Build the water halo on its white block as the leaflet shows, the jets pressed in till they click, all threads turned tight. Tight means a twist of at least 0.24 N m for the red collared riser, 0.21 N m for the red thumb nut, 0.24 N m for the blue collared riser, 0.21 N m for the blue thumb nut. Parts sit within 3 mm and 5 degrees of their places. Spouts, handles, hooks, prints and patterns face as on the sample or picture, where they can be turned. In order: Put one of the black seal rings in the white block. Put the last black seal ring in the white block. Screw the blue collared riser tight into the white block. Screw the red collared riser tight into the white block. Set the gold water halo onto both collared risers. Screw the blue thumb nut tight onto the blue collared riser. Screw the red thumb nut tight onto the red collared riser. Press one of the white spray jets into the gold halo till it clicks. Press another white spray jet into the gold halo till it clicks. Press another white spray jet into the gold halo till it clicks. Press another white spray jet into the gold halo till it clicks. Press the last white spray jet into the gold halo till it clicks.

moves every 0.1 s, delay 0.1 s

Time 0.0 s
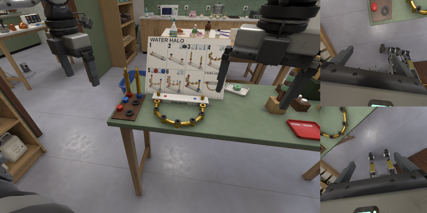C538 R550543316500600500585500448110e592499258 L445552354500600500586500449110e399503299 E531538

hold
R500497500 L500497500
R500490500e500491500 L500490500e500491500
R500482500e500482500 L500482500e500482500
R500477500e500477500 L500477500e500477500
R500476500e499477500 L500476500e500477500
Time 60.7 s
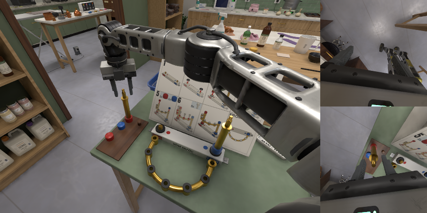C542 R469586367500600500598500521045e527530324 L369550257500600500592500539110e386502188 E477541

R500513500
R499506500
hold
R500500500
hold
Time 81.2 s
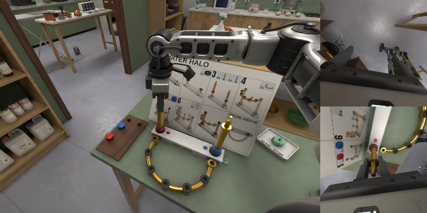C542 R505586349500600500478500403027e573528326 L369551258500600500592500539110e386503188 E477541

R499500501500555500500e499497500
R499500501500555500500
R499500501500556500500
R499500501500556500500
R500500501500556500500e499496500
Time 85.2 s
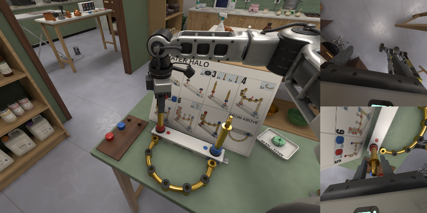C542 R504586349500600500522500402038e573528326 L369551257500600500592500539110e386502188 E477541

R500499500500444500500
R500500500500444500500
R500501500500445500500
R500500500500445500500
R500500500500444500500
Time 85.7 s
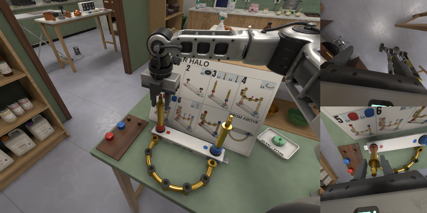C542 R504585349500600500597500478038e573528326 L369550257500600500592500539110e386502188 E477541

R500500500500444500500
R500500500500445500500e500499500
R500500500501445500500
R500500500501448500500
R500500500500467500500
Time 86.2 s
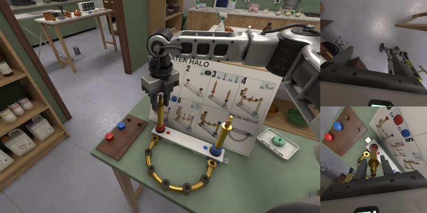C542 R504586349500600500570500572038e573529326 L369551257500600500592500539110e386502188 E477541

R500500500500488500500
hold
R500500500500500500462
hold
hold
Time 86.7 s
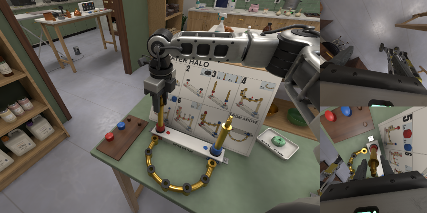C542 R504586349499600500554500584027e573529326 L369551258500600500592500539110e386502188 E477541

hold
R501500500500504500500
R501500500500520500500
R501500500500537500500
R500500500500546500500e499496500
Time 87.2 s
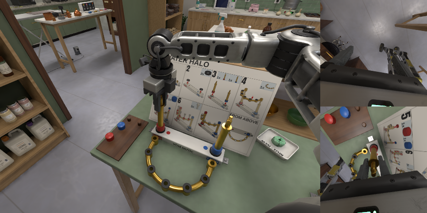C542 R505586349499600500570500572027e573529326 L369551257500600500592500539110e386502188 E477541

R500500500500547500500
R500500500499547500500
R500500500499548500500
R500500500500548500500
R500500500500547500500
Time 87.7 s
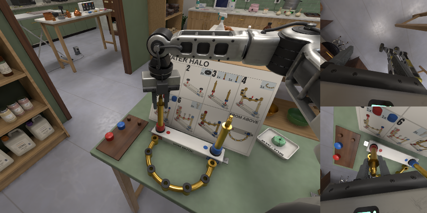C542 R505585349500600500600500492027e573528326 L369550258500600500592500539110e386502188 E477541

R500500500500547500500
R500500500500549500500
R500500500500550500500e499495500
R499500500500547500500
R500500501500530500500
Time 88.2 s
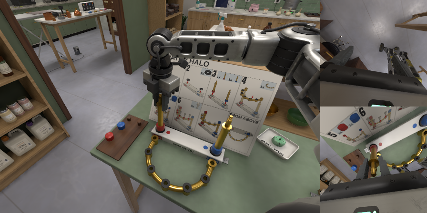C542 R504585349500600500559500419027e573527326 L369550258500600500592500539110e386502188 E477541

hold
R500500501
hold
R500500501500502500515
hold
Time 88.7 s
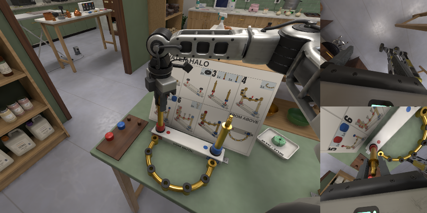C542 R505585349500600500545500411027e573527326 L369550258500600500592500539110e386502188 E477541

hold
hold
R500499500
R500494500
R500486500
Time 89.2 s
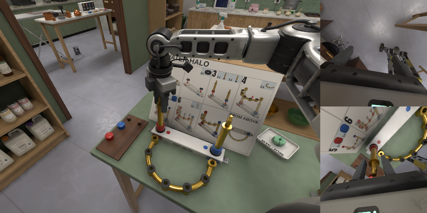C542 R505584349500600500543500410042e573526326 L369550257500600500592500539110e386502188 E477541

R500474499
R500464499
R498463497500501500500
R496469492500503500504
R492480482500507500500
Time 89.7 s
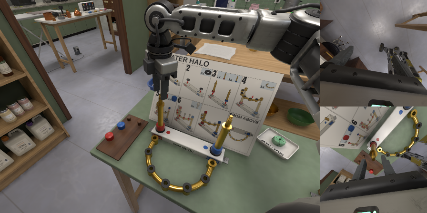C542 R504568348500600500542500409046e572520326 L369550257500600500592500539110e386502188 E477541

R487490471500511500500
R482498461500515500500
R480502457500517500500
R485508457500518500500
R492514459499518500500
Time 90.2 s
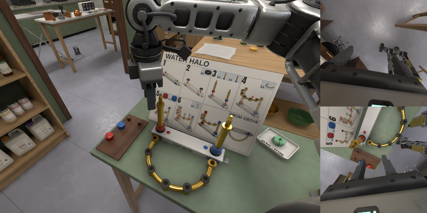C542 R495567328500600501516501401046e567517326 L369550258500600500592500539110e386502188 E477541

R500523463499518500500e499503501
R506529467500519500500
R512535470500519500500
R516539472499518501500
R519541473499518501500
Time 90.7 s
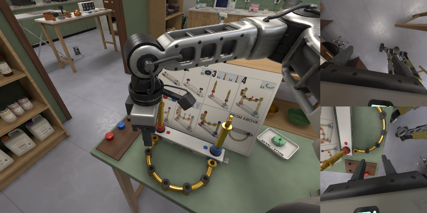C542 R499583310500600500482500402046e569522327 L369550257500600500592500539110e386502188 E477541

R519540474500518500500
R517537475500517500500
R514532478500515500500
R510523485500511500500
R506514491500506500500
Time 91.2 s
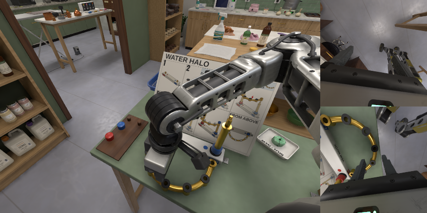C542 R507601298500600500457500410046e572531327 L369550257500600500592500539110e386502188 E477541

R503506496499503500500
Re500496500
R500500500
hold
R500501500
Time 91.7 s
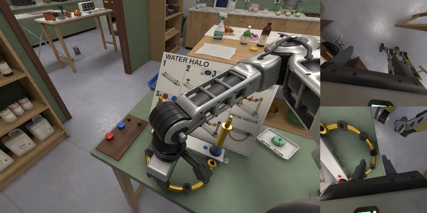C542 R508603297500600500453500412046e572533327 L369551257500600500592500539110e386502188 E477541

R500505500
R500511500
R500522500
R500530500
R500532500
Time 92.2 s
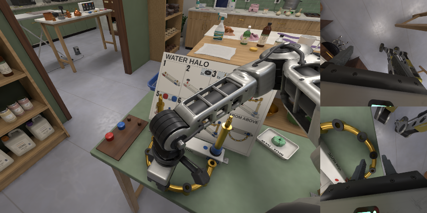C542 R508612297500600500453500412046e571538326 L369551257500600500592500539110e386502188 E477541

R500528500501500500500
R500521500
R500513500
R500506500
hold
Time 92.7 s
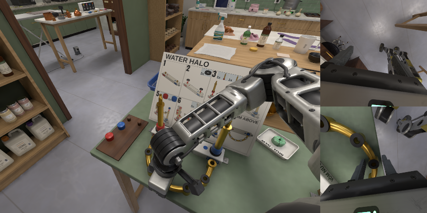C542 R508622297500600500453500412046e570544326 L369551257500600500592500539110e386502188 E477541

hold
hold
R500500500500500500460
R500500500500500500460
R500500500500500500469
hold
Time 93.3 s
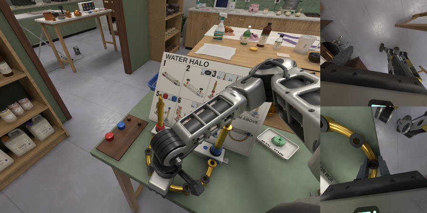C542 R508622297500600501453501412027e570544326 L369551258500600500592500539110e386502188 E477541

R500497500
R500491500
R500479501
R500466501
R500454500e503472502
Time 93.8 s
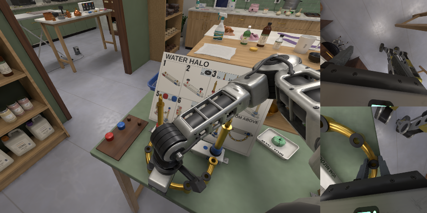C542 R508613297500600500453500412027e571540326 L369551257500600500592500539110e386502188 E477541

R500448500e504467502
R500446500e504468499
R500446500e504470498
R500445500e505469497
R500446500e504472496
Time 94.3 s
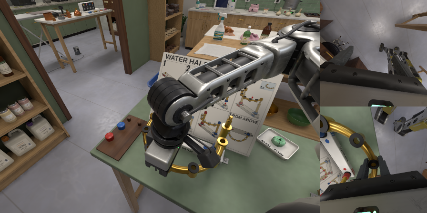C542 R508588297500600500453500412027e573526326 L369551257500600500592500539110e386502188 E477541

R501450502e506475495
R503457506e508480494
R506470513e513487493
R510486521
R512497523
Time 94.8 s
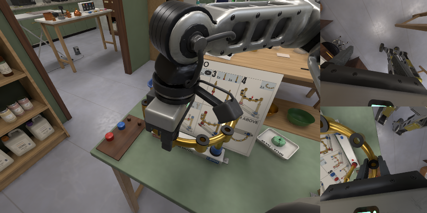C542 R511566302500600500453500412027e580515322 L369551258500600500592500539110e386502188 E477541

R510502519
R506503511
R502502505
hold
hold
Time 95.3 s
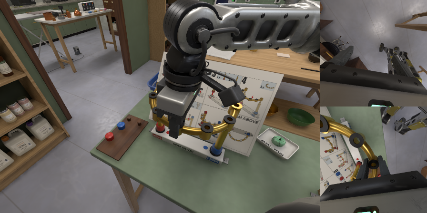C542 R514567308500600500453500412027e585517321 L369550257500600500592500539110e386502188 E477541

hold
R500503499
R500508499
R500510500
R500509500
R500509500
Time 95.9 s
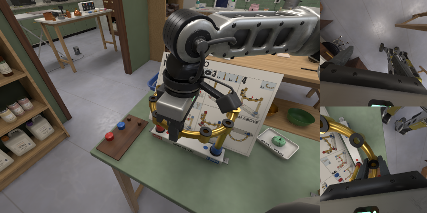C542 R513571307500600500453500412027e584519321 L369550257500600500592500539110e386502188 E477541

R500510500
R500510500
R500511500
R500511500
R500511500
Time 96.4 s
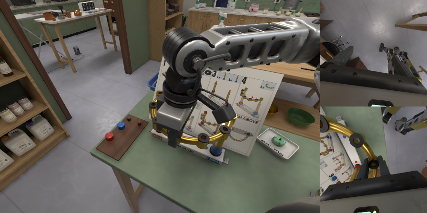C542 R513577307500600500453500412027e584522322 L369550257500600500592500539110e386502188 E477541

R500509500
R500508500
hold
hold
R500500500
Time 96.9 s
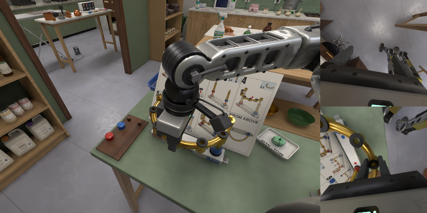C542 R513580307500600501453501412027e584523322 L369550257500600500592500539110e386502188 E477541

hold
R500501500499500500517
hold
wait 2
R500499500
R500494500
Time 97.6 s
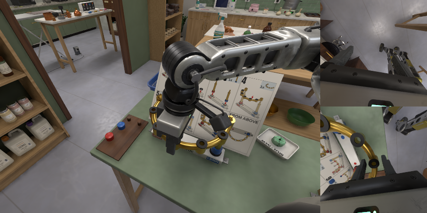C542 R513580307500600500453500412044e584523322 L369550258500600500592500539110e386502188 E477541

R500487500
R499477500e499485498
R496471501500498500500
R488476504500495500500
R479485508500491500504
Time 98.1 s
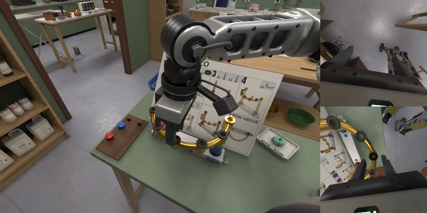C542 R511569308500600500456500410044e582517322 L369550258500600500592500539110e386502188 E477541

R469493512500487500500
R462498515500484500500
R459501515500482500500
R460502516500482500500
R463505518501482500500
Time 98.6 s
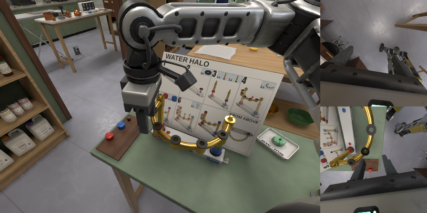C542 R492568316501600500484500401048e563517327 L369550257500600500592500539110e386502188 E477541

R466509519501482501500
R470513520500482501500
R473516522500482500500
R477520524501482500500
R481524525501482501500
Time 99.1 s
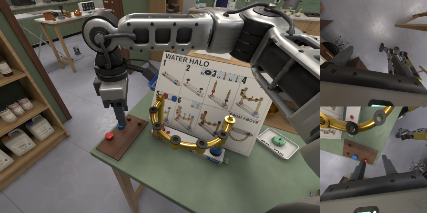C542 R476575327501600500517500402048e548522328 L369550257500600500592500539110e386502188 E477541

R484527527500482501500
R486530528500482500500
R488532528500482500500
R488532528500482501500
R488532528501482501500
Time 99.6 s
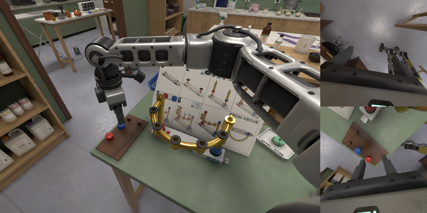C542 R469591342500600499549499413048e539531328 L369550258500600500592500539110e386502188 E477541

R488532528501482500500
R488530527501483500500
R489527524500485500500
R492520518500489501500
R495512511501493501500
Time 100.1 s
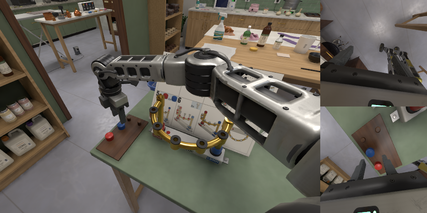C542 R464605354501600499570499429048e529538324 L369550257500600500592500539110e386502188 E477541

R498505505501496500500
hold
hold
hold
R500505500
R499512500
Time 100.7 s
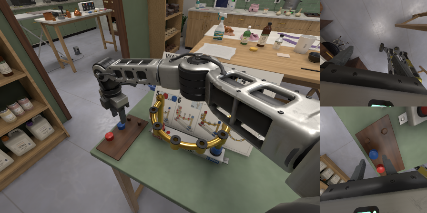C542 R463607357500600500574500432048e525541323 L369550257500600500592500539110e386502188 E477541

R499521500
R500525500
R501522500
R500514500500500501500
R499507500
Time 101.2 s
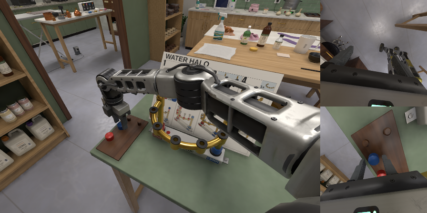C542 R463617356501600500574500432048e523546321 L369550257500600500592500539110e386502188 E477541

hold
R500500500
hold
R500500500500500500460
R500500500500500500460
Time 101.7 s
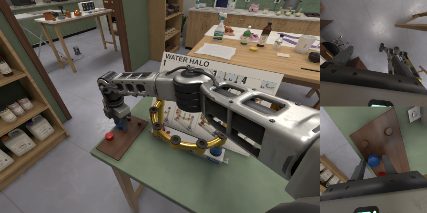C542 R463619356500600500574500432048e523547320 L369550258500600500592500539110e386502188 E477541

R500500500500500500469
hold
R500499500
R500494500
R500487500
R503476501500499500500
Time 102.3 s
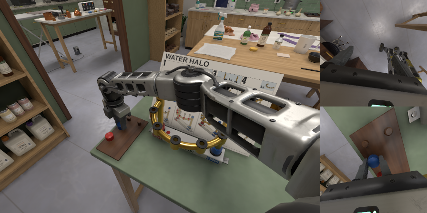C542 R463618357500600500574500432030e524545321 L369550257500600500592500539110e386502188 E477541

R509467502500496500500
R520465505500491500500
R531467506500487500500
R539468508499484500500
R542468509499482499500
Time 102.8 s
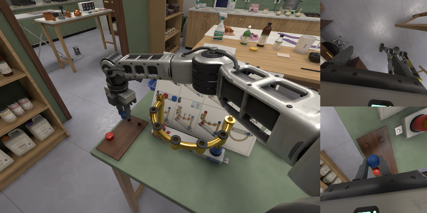C542 R471602358500600501581501442030e535537326 L369550257500600500592500539110e386502188 E477541

R542468509500482499500
R541469508500482500500
R541470507500482500500
R541471505499482499500
R540473502499482499500e535483495
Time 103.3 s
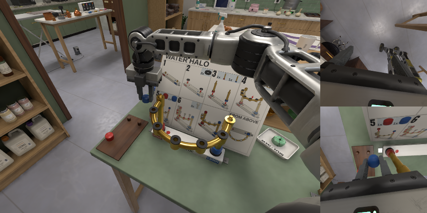C542 R493586362499600501596501472030e558529329 L369550257500600500592500539110e386502188 E477541

R539475498500482500500e537486493
R539478493500482500500
R539481490500482499500
R538483485500482499500
R537485481499482500500
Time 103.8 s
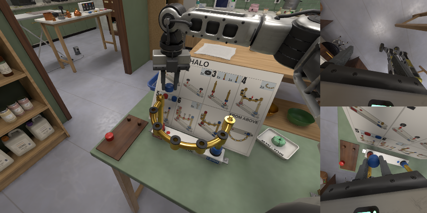C542 R514573360500600501600500506030e577523325 L369550257500600500592500539110e386502188 E477541

R536488477499482500500
R535491474500482499500
R534494469500482499500
R534496465499482500500
R534498462499483500500
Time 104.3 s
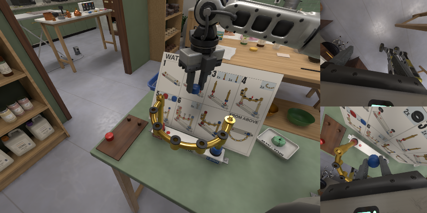C542 R536567345500600501591500542030e601524311 L369551257500600500592500539110e386502188 E477541

R533500460499483500500
R529500462500484500500
R526501467500486499500
R518501477499490499500
R511500486499494500500
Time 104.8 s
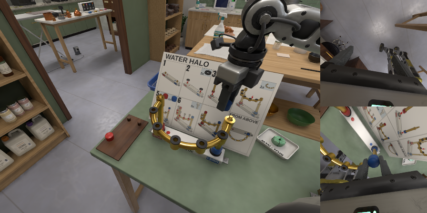C542 R551566326500600501575499566030e616527295 L369550258500600500592500539110e386502188 E477541

R505500493499497500500
hold
hold
hold
R500501501500496500500
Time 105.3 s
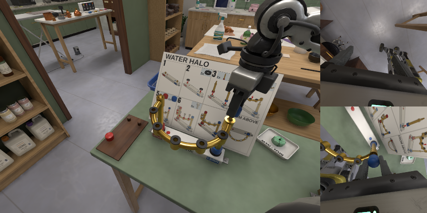C542 R553566323500600500572500569030e617528293 L369551257500600500592500539110e386502188 E477541

R500503501500491500500
R500505501500487500500
R500506500500486500500
R499508500501490500500
R499508500501495500500
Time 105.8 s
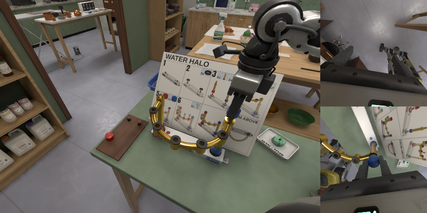C542 R553569323500600500558500582030e617528293 L369550257500600500592500539110e386502188 E477541

R500508500500498500500
R500507500
R500505500
hold
hold
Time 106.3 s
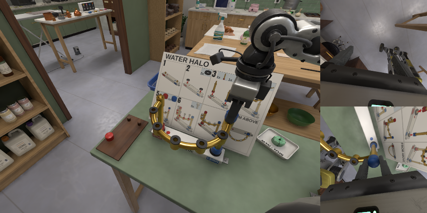C542 R553572323500600500555500583030e617529293 L369551258500600500592500539110e386502188 E477541

hold
R500501501500524500500
R500501501500547500500
R500501501500556500500
R500501501500557500500
R500501501500557500500
